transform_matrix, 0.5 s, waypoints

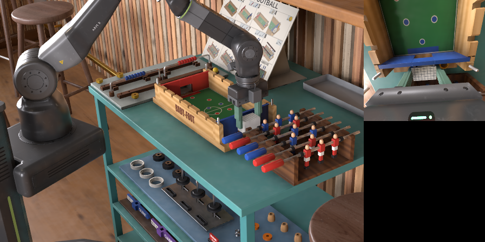R 452 -440 65, 0 0 -100, 94 -33 0, 55. Base. Camera -849 -1341 897, 66 59 -46, 64 -77 -7
matrix: 0.332 0.943 0.001 0.452 0.943 -0.332 -0.002 -0.440 -0.002 0.002 -1.000 0.065; gripper: 0.055
base: 0.000 0.000 0.000

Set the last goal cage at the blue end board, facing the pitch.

matrix: 0.332 0.943 0.001 0.454 0.943 -0.332 -0.002 -0.435 -0.002 0.001 -1.000 0.061; gripper: 0.049
